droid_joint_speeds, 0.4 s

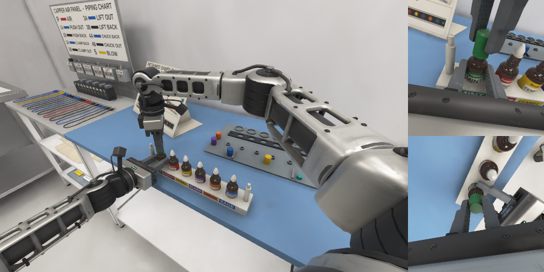R joints 96 28 -96 69 -84 89 155, 552 -175 100, 0 0 -100, -91 42 0, 22. L joints 63 10 -88 69 -8 5 -107, 551 -171 46, 40 -90 -18, -91 -41 0, 32. Torso joints 389. Base. Camera 113 -50 422, 69 -47 -55, -57 -82 0

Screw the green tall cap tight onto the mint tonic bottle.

[0.00, 0.00, 0.00, 0.00, 0.00, 0.00, 0.01, 0.69, 0.00, 0.00, -0.01, 0.01, 0.00, -0.02, 0.01, 0.58, 0.000, 0.000, 0.000, 0.000]
